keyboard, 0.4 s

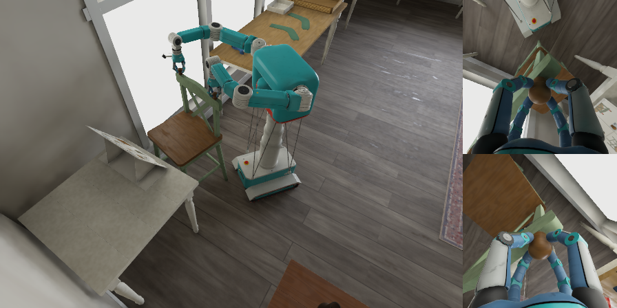R -341 1023 1535, 0 100 0, 62 0 78, 32, tips 0 -22 122, 23 0 122, 0 23 123, -23 0 123. L -92 1020 1280, 1 100 0, 64 0 -77, 32, tips 0 22 123, 22 0 123, 0 -23 123, -23 0 123. Base. Camera 1302, 1 78 62, 100 -1 0

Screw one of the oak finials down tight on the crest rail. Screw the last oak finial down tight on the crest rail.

R> r1 q33 z13 thumb 0 -8 1 index 7 0 1 middle 0 7 1 ring -8 0 1 L> q33 z14 thumb 0 7 1 index 7 0 1 middle 0 -9 0 ring -7 0 1
